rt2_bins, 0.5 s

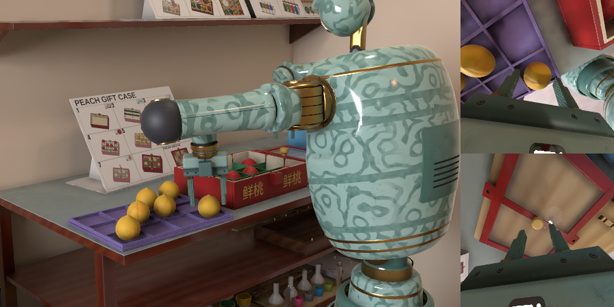R 626 -332 98, 0 0 -100, -71 -70 0, 46. L 359 277 52, 1 -8 -100, -69 -72 6, 68. Base. Camera -762 1310 523, 69 -69 -22, -70 -71 0

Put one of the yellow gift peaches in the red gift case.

0 128 128 128 128 128 128 148 128 127 127 128 128 126 149 128 128 128
